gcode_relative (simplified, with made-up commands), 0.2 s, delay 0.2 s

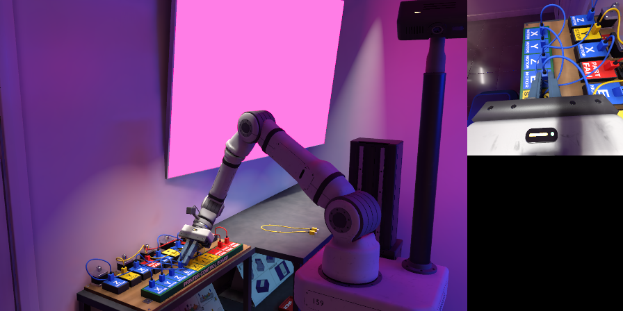R 96 -542 64, 77 1 -64, 1 -100 0, 11. Base. Camera 1120 315 654, -83 -53 -18, -54 84 0

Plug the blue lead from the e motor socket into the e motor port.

G91 G1 X0.1 Y0.3 Z-7.0 A0.0 B0.0 C0.0 S0.0
